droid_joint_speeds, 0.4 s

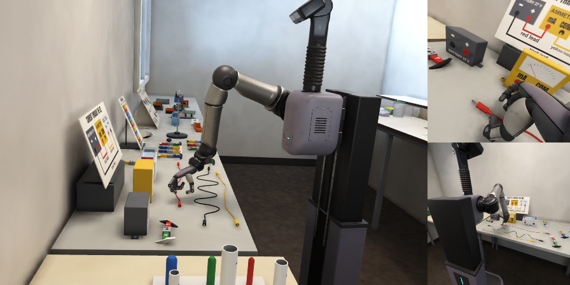R joints 116 -9 -11 117 -30 50 55, 470 -116 36, 5 42 -91, 99 -13 0, 19, tips 13 17 90, 14 61 91, 5 37 62, -8 34 55. Torso joints 827. Base. Camera 688 1261 568, -23 -95 -23, -97 22 6

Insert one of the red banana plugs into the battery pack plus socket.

[-0.11, -0.05, 0.05, -0.11, 0.11, -0.02, -0.03, 0.76, 0.000, 0.000, 0.000, 0.000, 0.000, 0.000, 0.000, 0.000, 0.000, 0.000, 0.000, 0.000, 0.000, 0.000, 0.000, 0.000]
